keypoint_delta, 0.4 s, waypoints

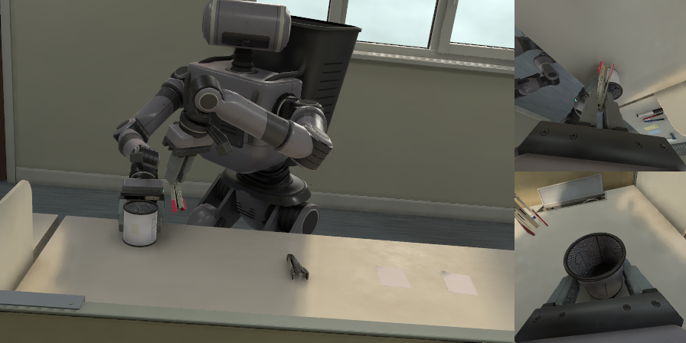R -211 575 1217, 13 47 -87, -99 1 -14, 73. L -134 439 1193, -27 94 20, -70 -5 -71, 15. Camera 612, 3 33 95, 99 -10 0

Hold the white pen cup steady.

R500500500492500499508500501 L446508501476483531462480525
